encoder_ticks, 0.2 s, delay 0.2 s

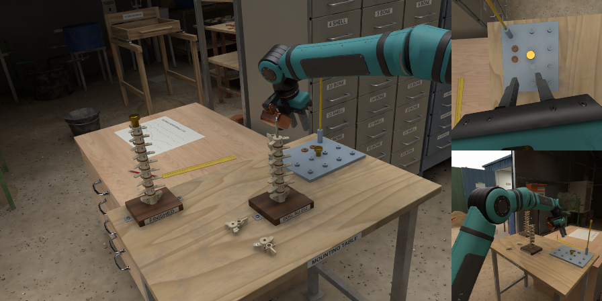R joints 8 28 71 -23 81 -87, 915 -212 141, -6 -39 -92, -99 13 1, 35. Camera 338 740 605, 62 -66 -43, -76 -65 -10
2142,2372,2859,1784,2966,1059,35

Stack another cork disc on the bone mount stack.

2177,2436,2859,1726,2907,1091,35
